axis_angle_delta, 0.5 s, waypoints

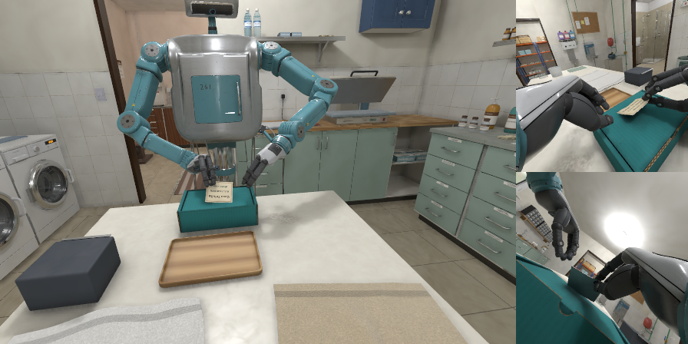R 501 -25 110, 82 27 -50, 48 15 87, 0, tips 15 43 123, 21 52 125, 1 51 125. L 525 83 118, 6 -61 -79, -93 25 -26, 12, tips 15 -33 125, 21 -60 125, 4 -60 125. Base. Camera 1154 36 384, -93 11 -35, 13 99 -2

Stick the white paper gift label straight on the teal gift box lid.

right position: -1.0 -0.3 -2.0; rotation: 0.31 -0.95 0.01 3.6; thumb: 0.2 2.5 -1.3; index: -0.2 -2.3 -1.2; middle: 0.4 -1.3 -0.9
left position: -0.3 -2.1 -0.9; rotation: -0.24 -0.66 0.71 0.1; gripper: 1.2; thumb: 0.0 0.0 0.0; index: 0.0 0.0 0.0; middle: 0.0 0.0 0.0
base: 0.0 0.0 0.0
